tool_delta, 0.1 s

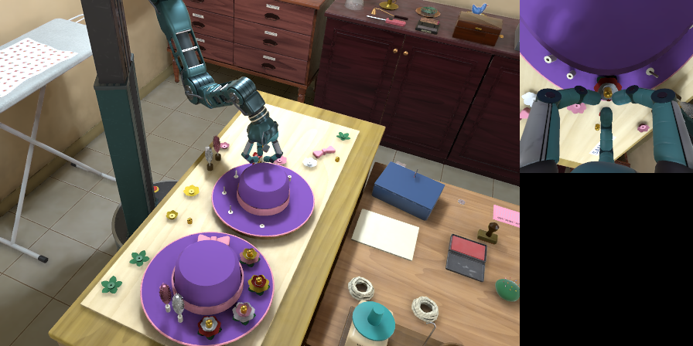R 50 922 1066, 0 100 0, -91 0 41, 19, tips 0 -18 136, 16 9 136, -15 9 136. Base. Camera 1001, 4 68 74, 100 -5 0

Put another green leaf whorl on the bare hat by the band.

R468482478500500492499t500500500i500500500m500500500 B500500500
